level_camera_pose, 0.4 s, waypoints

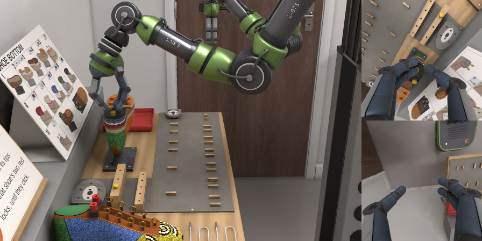R 109 468 1799, 0 100 0, -2 0 -100, 65, tips 0 -41 145, 12 41 147, -12 40 147. L -194 488 1188, 3 100 2, -88 4 -48, 15, tips 0 16 146, 12 -16 147, -12 -15 147. Base. Camera 710, -1 41 91, 100 1 0
R527617700500600500498500400065t500500500i500500500m500500500 L451622547503600502412504452015t500500500i500500500m500500500 B500500500

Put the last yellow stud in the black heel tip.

Ri500499500 L455625520504600502409504458015
